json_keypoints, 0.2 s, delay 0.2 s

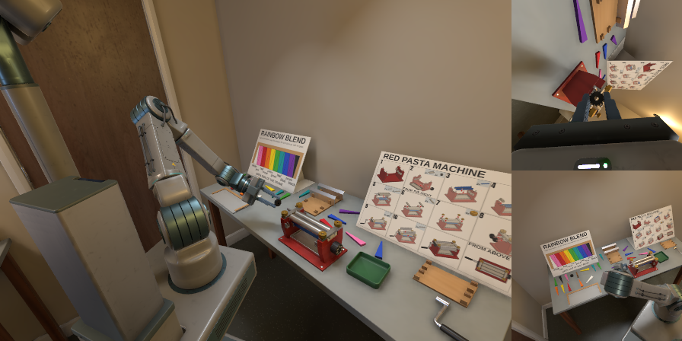R 423 -108 905, 6 -89 -46, 52 -37 77, 26. Base. Camera -308 -415 1371, 82 42 -38, 41 -91 -13
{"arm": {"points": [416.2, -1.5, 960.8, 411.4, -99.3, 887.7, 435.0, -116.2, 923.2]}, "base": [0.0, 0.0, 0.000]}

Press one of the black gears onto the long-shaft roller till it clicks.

{"arm": {"points": [407.8, -9.0, 955.5, 415.5, -111.9, 893.5, 426.4, -118.6, 909.3]}}
